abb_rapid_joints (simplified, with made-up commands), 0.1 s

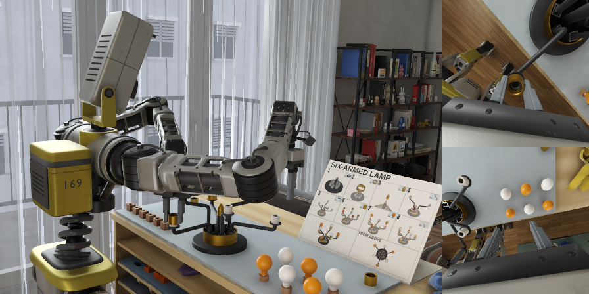R joints 97 70 -73 106 99 -112 36, 390 -350 267, 0 0 -100, 3 -100 0, 60. L joints 106 0 -101 117 -80 73 -33, 246 -59 135, 0 0 -100, 55 -83 0, 32. Torso joints 442. Base. Camera -500 -1215 613, 61 77 -18, 79 -62 3
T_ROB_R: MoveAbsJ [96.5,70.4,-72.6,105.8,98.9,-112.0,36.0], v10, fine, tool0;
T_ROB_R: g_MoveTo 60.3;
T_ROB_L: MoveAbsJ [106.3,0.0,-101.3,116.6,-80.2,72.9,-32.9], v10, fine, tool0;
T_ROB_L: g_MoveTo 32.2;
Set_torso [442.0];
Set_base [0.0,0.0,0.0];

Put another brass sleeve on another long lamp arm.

T_ROB_L: MoveAbsJ [105.6,-0.2,-102.3,116.7,-81.3,72.2,-32.5], v80, fine, tool0;
T_ROB_L: g_MoveTo 0.0;
Set_base [-0.1,0.0,0.0];
